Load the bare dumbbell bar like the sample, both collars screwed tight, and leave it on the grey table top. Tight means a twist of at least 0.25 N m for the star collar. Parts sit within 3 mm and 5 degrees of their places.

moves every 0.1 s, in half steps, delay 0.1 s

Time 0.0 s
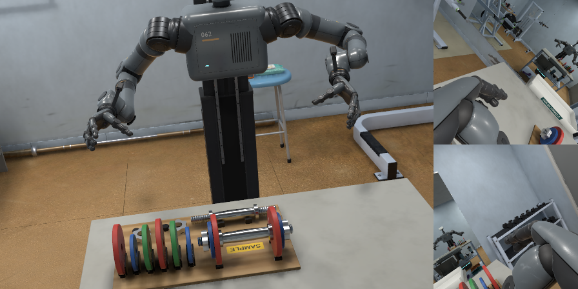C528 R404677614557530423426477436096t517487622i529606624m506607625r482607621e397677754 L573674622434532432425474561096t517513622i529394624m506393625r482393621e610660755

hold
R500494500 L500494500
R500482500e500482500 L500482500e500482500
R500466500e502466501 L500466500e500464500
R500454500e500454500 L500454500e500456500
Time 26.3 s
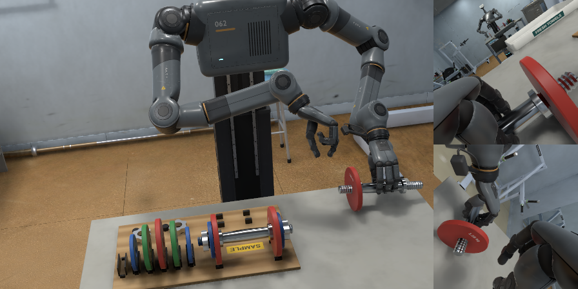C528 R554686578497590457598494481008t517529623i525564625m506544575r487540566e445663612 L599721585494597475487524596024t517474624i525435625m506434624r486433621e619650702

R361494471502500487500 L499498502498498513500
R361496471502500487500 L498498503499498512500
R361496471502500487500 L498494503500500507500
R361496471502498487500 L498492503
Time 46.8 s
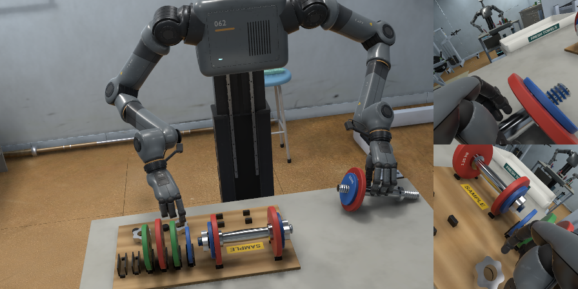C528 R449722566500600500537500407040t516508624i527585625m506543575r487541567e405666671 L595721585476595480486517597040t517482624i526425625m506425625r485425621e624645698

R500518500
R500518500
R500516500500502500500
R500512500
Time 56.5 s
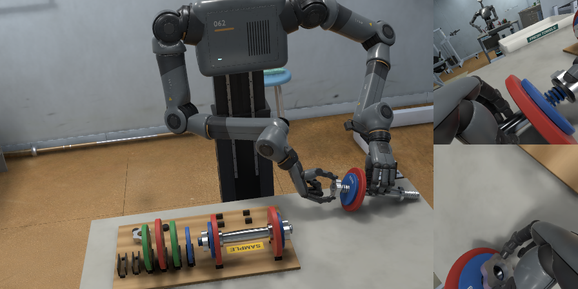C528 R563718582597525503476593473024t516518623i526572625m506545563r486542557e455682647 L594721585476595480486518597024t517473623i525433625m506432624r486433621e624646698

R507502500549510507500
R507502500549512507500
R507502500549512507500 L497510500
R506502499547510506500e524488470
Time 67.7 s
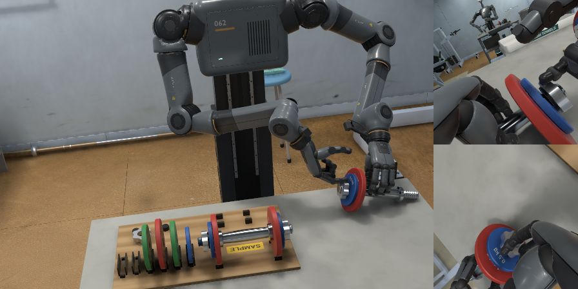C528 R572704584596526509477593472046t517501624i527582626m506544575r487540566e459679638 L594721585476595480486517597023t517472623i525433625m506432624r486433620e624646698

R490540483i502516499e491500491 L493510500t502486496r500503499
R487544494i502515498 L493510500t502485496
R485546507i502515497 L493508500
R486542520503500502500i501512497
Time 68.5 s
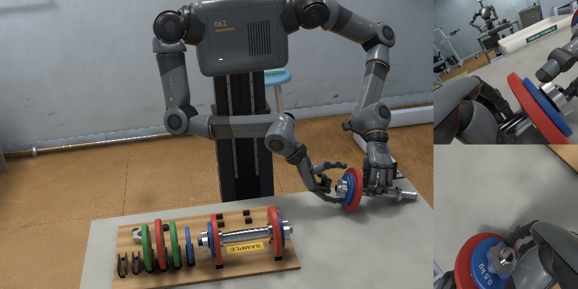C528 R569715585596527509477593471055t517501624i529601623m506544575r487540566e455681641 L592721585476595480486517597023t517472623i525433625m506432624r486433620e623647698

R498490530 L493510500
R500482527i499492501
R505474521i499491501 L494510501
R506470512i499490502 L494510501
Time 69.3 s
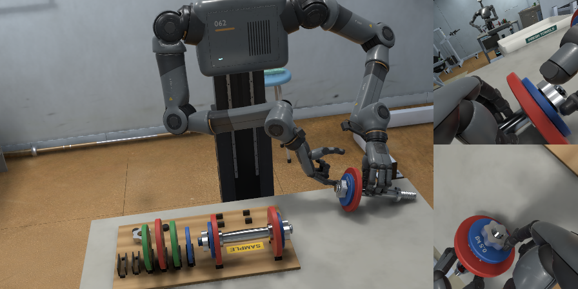C528 R570708594596527509476593472049t517501624i527589625m506544575r487540566e455682645 L591721584476595480486517597023t516472623i525433625m506432624r486433620e623647698

R506488477 Li499513496m500506498r500503499
R502498487i500503500 Li499514496r500503499
Ri501505500 Lt502484496i499513496r500503499
Ri501507500 Lt502485496
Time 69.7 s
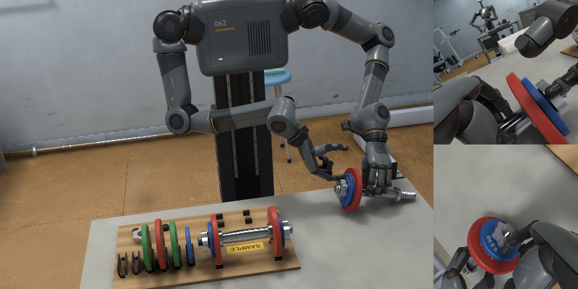C528 R571704591596527509477593472047t517501624i527584625m506544575r487540566e457681643 L591721584476595480486517597023t517471623i525432625m506431624r486432620e623647698

Ri501508500
Ri501509499 Lt502489497i500510498m500504499r500502500
Ri501509499 L497508500t501496499i500503499m500502499r500501500
R496506492i501510499 L499504502t500501500i500499500m500499500r500499500
R491504491i501511498 L500502500t500502500i500499500m500499500r500499500
R482504490i501511498 L500500500t500502500i500499500m500499500r500498500
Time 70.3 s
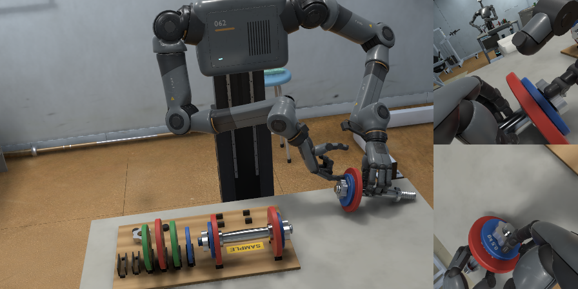C528 R572704591596526509477593472048t517501624i527587626m506544575r487540566e457681643 L591721584476595480486517597025t517472623i526430625m506430624r485431621e623647698

R470500491i501511498 L503502500500500500500t500503500i500499500m500498500r500498500
R457494492 L504506501497500500500t500506500i500496499m500495499r500495500
R446484496i501507499 L509508501497498500500t500507500i500497499m500495499r499494500
R440476502i500498501 L513510502i500497500m500496500
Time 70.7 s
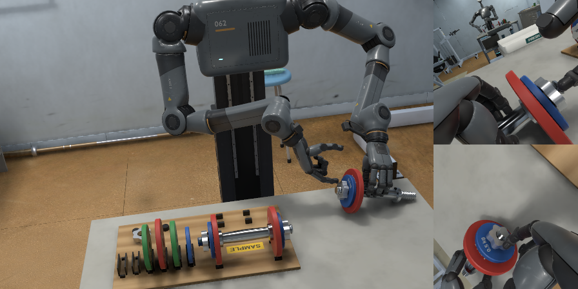C528 R566703589596527509477593472053t517501624i528597624m506544575r487540566e453681644 L592722584476595479486518597033t517475623i526426625m506426624r485428621e623647698

R434466507i500494501e446498511 L516512502497498500500t500503501i500499500m500500501r500499500
R428462508i500494501 L516512502i500501500m500502501r500501500
R428462508i500496500 L510510500498498499500
R435464508i500498500 L509508501i500504500m500503500
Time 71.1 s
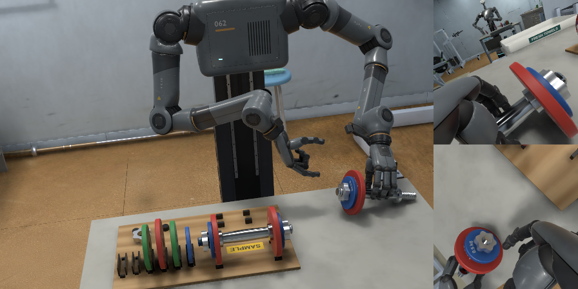C528 R552696590596527509477593472051t517501624i528593625m506544575r487540566e442681647 L595724584475594477485519597043t517481624i526422625m506422625r485424621e621649699

R453472508 Lm500503499
R471482506 Li500504500
R486492502 Lm500503499
Li500505500m500503499
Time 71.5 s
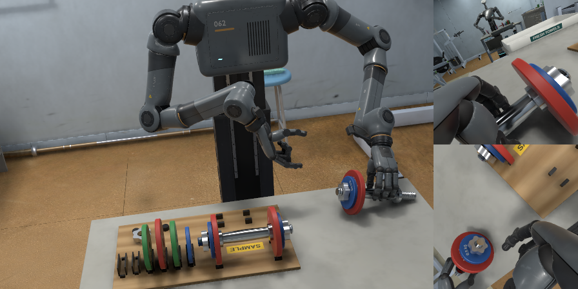C528 R541690592596527509477593472050t517501624i528591625m506544575r487540566e434680650 L596725584476594477484520597041t517481624i526423625m506424625r485424621e621650699

Li500505499
Lm500503499
hold
hold
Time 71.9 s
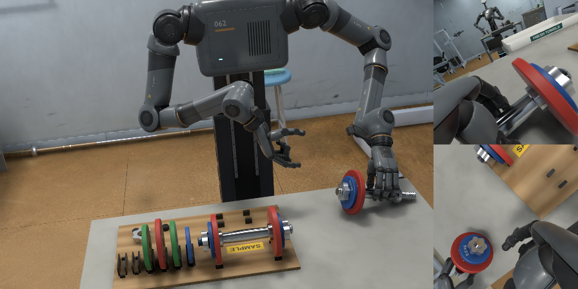C528 R541689592596527509477593472050t517501624i528591625m506544575r487540566e434680650 L596725584476594477484520597040t517481624i526424625m506425624r485424621e621650699

R500500503
Li500504500m500502500
R500498503 L499500502
R499498502
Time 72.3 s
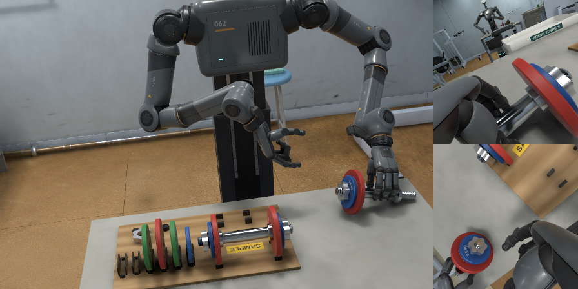C528 R541689592596527509477593472050t517501624i528591625m506544575r487540566e434680650 L596725584476594477484520597040t517481624i526425625m506425624r485424621e621650699

hold
hold
hold
hold
Li500504499e488514511
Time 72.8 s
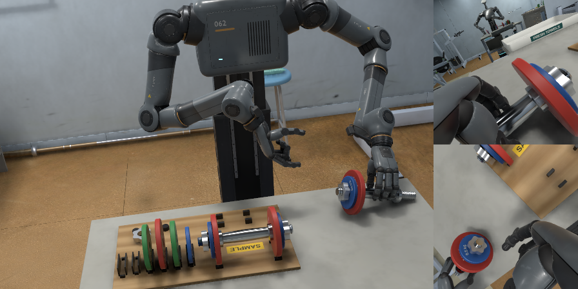C528 R541689592596527509477593472050t517501624i528591625m506544575r487540566e434680650 L596725584476594477484520597040t517481624i526425625m506425625r485424621e621650699

L499500502e476526517
Lm500501500e469530520
Le467530519
Le463532518
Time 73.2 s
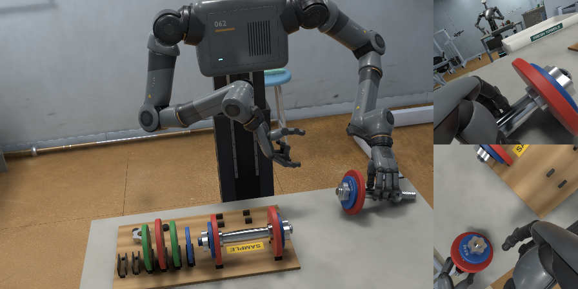C528 R541689592596527509477593472050t517501624i528591625m506544575r487540566e434680650 L596725584476594477484520597039t517481624i526425624m506426625r485424621e615656703

Le458534517
Le455534515
L499498502e451536514
Le445538512
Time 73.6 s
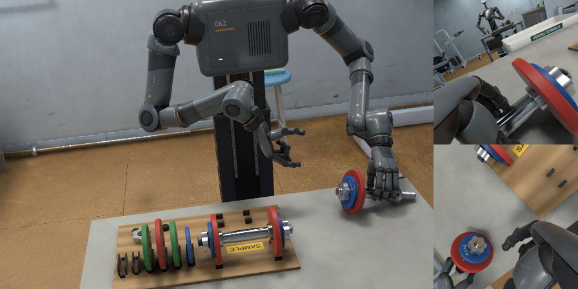C528 R541689592596527509477593472050t517501624i528591625m506544575r487540566e434680650 L596725584476594477484520597039t517481624i526425624m506426625r485424621e608661705

L497498500e440540509
Lm500500499e433540504
Le427540500
Le423540495
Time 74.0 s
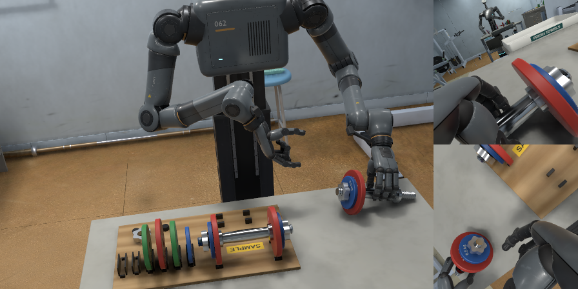C528 R541689592596527509477593472050t517501624i528591625m506544575r487540566e434680650 L596725584476594477484520597039t517481624i526425624m506425624r485424621e596669707

Rt500501500i500498500 L500496500t500499500i500502500m500499501e420538488
R494498498497496500500t499506500i499493500 L499496494499496502500t500494500i500500501r500505500e428530484
R484496491492490501500t500511500 L501498488499488502500e444520482
R468492483485480504500i500494500 L501500488499488502500t500494500i500499500r500505500e466512486
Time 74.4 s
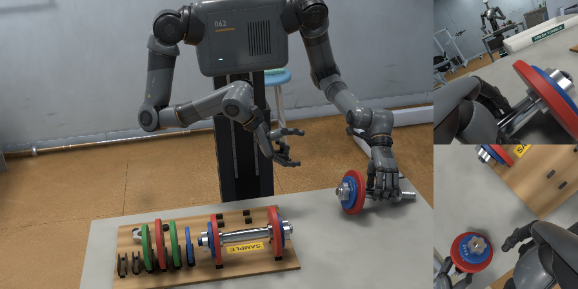C528 R540689592596527511477592470045t517504624i527587625m506544575r487540566e433680650 L596725583476594476481520596037t517478624i526426625m506424625r485427621e580677704

R454488472478470507500t500504500i499494500 Lt500495500r500505500
R444486465470462508500t500498500i500499500 Lt500498499i500503499m500501499r500503500
R439484462467456509500t500506500i499492500m500500499r500500499 Lt501490497i499508499m500503499
R436484462467456509500t500501500i500499500m500499500r500500501 Lt502480494i499513498m500506499
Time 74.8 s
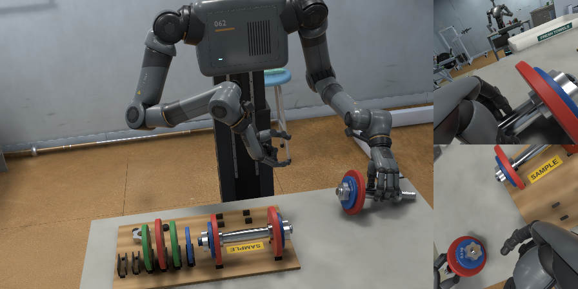C528 R530687586590535527482584449036t517510624i527582625m506544575r487540566e425676644 L596725582476594475477520595034t517476624i526427624m506425624r486432621e576678702

R434484461468456507500t500503500i500495500m500500499r500500501 Lt503470490i499516496m500508498
R434484461467456506500t500499500i500502500m500500501 Lr500504499
R436484460465456507500 Lt503472490i499514496m500505499r500505499
R436484462465458507500 L501496496500500497500
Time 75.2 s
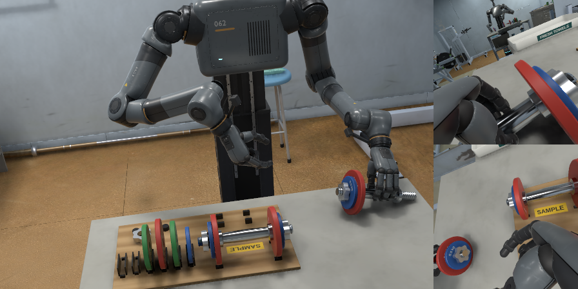C528 R515683578576549544499568426032t517513624i526578625m506544575r487540567e414667637 L596725583476594475477520595024t516472623i525432624m506430623r485431621e576678703

R436482462464458506500 L501494496501500496500t504472490
R435482464464458506500 L497490493500502493500
R435482464464458506500 L494486491501506488500
R435484464464458506500 L492482487500512486500
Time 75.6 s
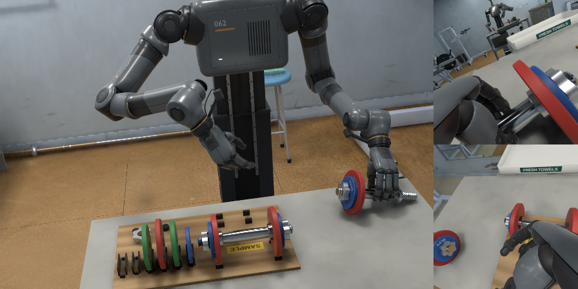C528 R501680571558565549521547414033t517512624i527580625m506544575r487540567e406658633 L596725582480595476479520596024t516472623i525432624m506431624r485431621e575679702

R435486464464458506500 L490478483500518483500
R435490464462458505500 L489476478499526484500
R437496465462460505500 L490476473496534488500
R438504463461462507500 L491474471499540492500
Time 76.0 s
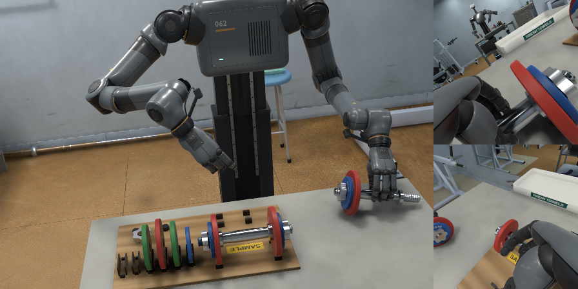C528 R487677562540580544546524415033t517512624i527580625m506544575r487540567e400652632 L595723579487597480496520598025t516472623i525432624m506431624r485431621e581678700

R441510459460462508500 L494482471499544494500
R443514460460462508500 L494488471498544499500
R443514460457462509500 L492490470499544502500
R442514461457464509500 L489490470499544502500
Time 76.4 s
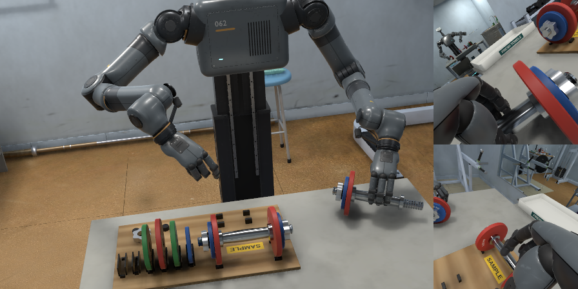C528 R474680553525593527568504427033t517512624i527580625m506544575r487540567e398648632 L593722572484597484528520594025t516473623i525432624m506431624r485431621e598673692

R440514463459464510500 L487490474500544500500
R440514463458466512500 L484490477500544500500t506471489m500505498e527486434
R440514463458468512500 L482490477500544503500e516490433
R441516466456468513500 L479490478500542503500e512488430
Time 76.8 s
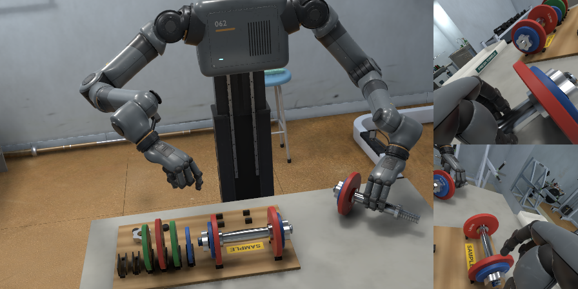C528 R461683543513599502584490447033t517512624i527580625m506544575r487540567e396647634 L591722567480597490557520579025t516473623i525432624m506431624r485431621e608668679

R444514465456468513500 L478490479500542500500
R445514466456470513500 L477490481500544500500
R446516469458472514500 L474490482500544500500
R457512474465478512500 L472490485500542500500
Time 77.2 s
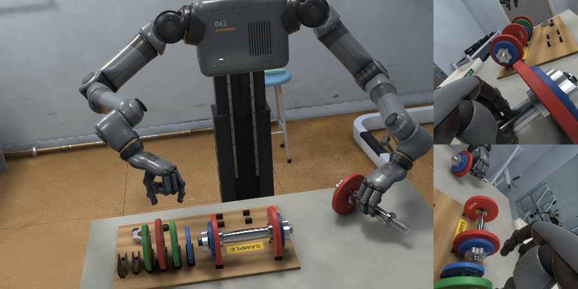C528 R449686534506596472595486472033t517512624i527580625m506544575r487540567e395647636 L586722562477597497580521557025t516473623i525432624m506431624r486432621e610666664

R468508483474484509500 L470490486500542500500
R481504492487490505500 L471490489502544501500
L471490492502544501500
L469490495500544500500
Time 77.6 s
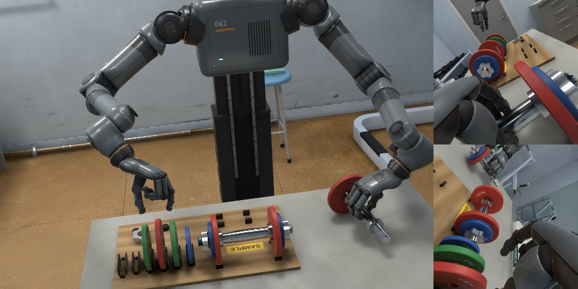C528 R444688530504591458598488484033t517512624i527580625m506544575r487540567e395648637 L580721559477597504594521528025t516473623i525432624m506431624r486432621e607663649

L468490497500542500500
L468490500501542498500
L467490501501544498500
L468492504503542500500
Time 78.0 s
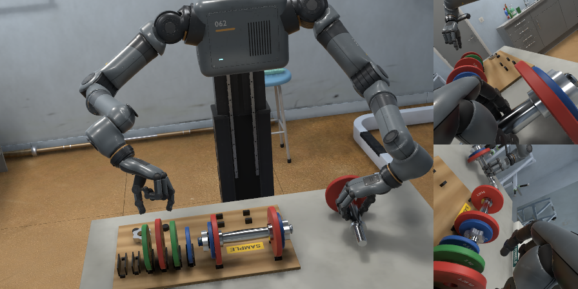C528 R444688530504591458598488484033t517512624i527580625m506544575r487540567e395648637 L574721558480597511598521496025t516473623i525432624m506431624r486432621e602659635

L469494505503538500500
L477496506504532498500
R498498503 L482498505507524497500
L487502501507514497500
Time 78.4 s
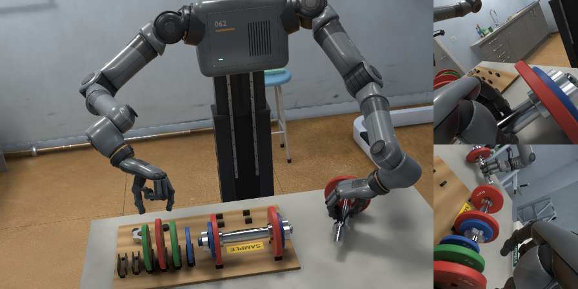C528 R444688530504591458598488484033t517512624i527580625m506544575r487540567e395648637 L569722559484597517593521470025t516473623i525433624m506431624r485431621e594655625

L493506500508506496500
R500498503 L498508499511502495500
L500508500511500495500
L500504503
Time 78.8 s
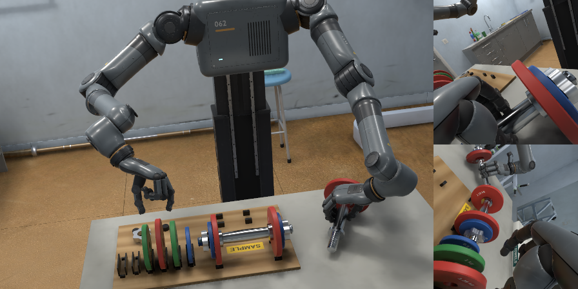C528 R444688530504591458598488484033t517512624i527580625m506544575r487540567e395648637 L567724558486596524592521467024t516472623i525432624m506431624r485431621e585649616

L501500506503498495500
L504498508
R501496506
hold
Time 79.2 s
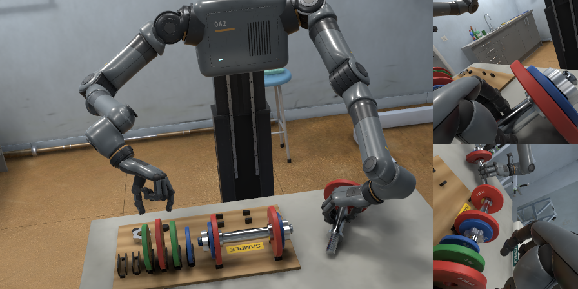C528 R444688530504591459598488484033t517512624i527580625m506544575r487540567e395648637 L566725558488596526592520467024t515472623i525433624m506431624r485431621e581647613

hold
hold
hold
R500494507 Lt507471489r500506498
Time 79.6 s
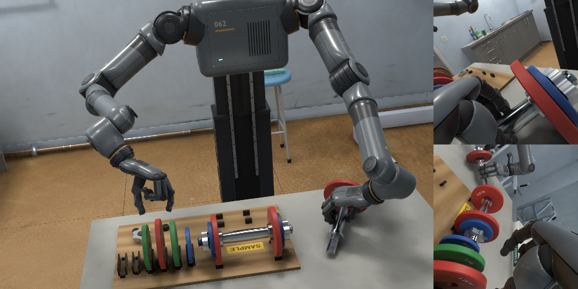C528 R444688530504591459598488484033t517512624i527580625m506544575r487540567e395648637 L566725558488596526592520468024t515472623i525433624m506431624r485431621e581647613

R499494509
hold
L503498507
L503498507501500498500
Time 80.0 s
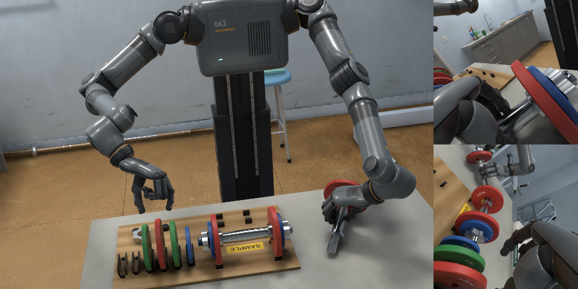C528 R444688530504591459598488484033t517512624i527580625m506544575r487540567e395648638 L567724558488596526592520468024t516472623i525433624m506431624r485431621e581647613

R499496504
Rt500506500i500495500 L501502506t504485496i499507498m500502499r500502499
Rt500511500i499489500 L500500503t499500500i500501500m500501500r500500501
Rt500512500i499488500 L502494501500498500500t500501500i500499500m500499500r500499500
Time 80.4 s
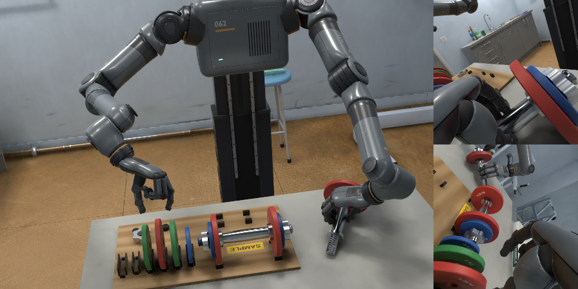C528 R444687530504591459598488484029t517515624i526577625m506544575r487540567e395648638 L566725558488596526592520467025t516473623i525433624m506431624r485431621e580646612

Rt500507500i499493500 L502494501t500501500i500498500m500498500r500498500
Rt500507499i499493499m500500499r500500499 L502484501i500498500m500497500r500497500e538514519
R500500500t500500499i500498500 L502468501t501501499i500497500m500497500r500497500e557518530
Rt500501500i500499500 L500450503500496500500t501507499i501493500m500493500r499494500
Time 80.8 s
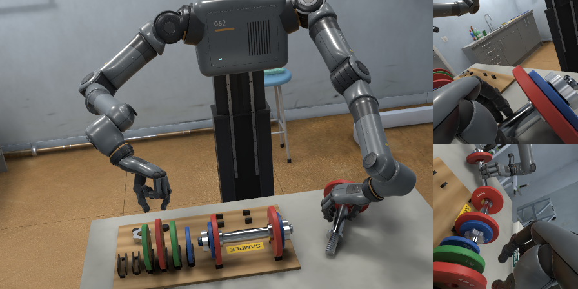C528 R444687531504591458598488484012t517526623i525566625m506544575r487540567e395647638 L566721558488596526592520468031t515477624i526430624m506428624r485429621e582646613

Rt501510498i499490497m500500498r500500498 L500436503499490502500i500495500m500495500r500496500
Rt500500501i500499500m500500501r500500501 L500434503497478500500t501505500m500498500r500497500
Rt500502500i500498500m500500501r500500501 L499444502494462501500
Rt499497501i500505502 L500458500492450501500m500501501
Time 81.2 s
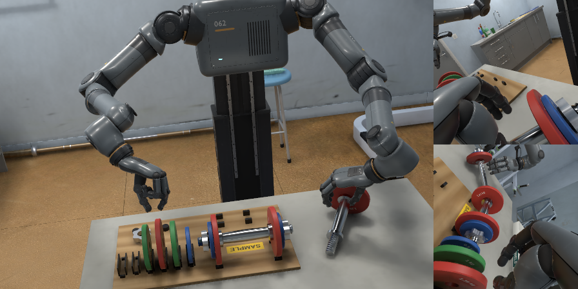C528 R443687531504591458598488484007t517529623i525561624m506544574r487540566e395648638 L566709558486596522596519478043t517483623i526425624m506423624r485424621e596650622

L498468499489446502500i500499500
L498478499489444502500
Rt500499500i500501500 L496484499489442502500
L496490499488442499500
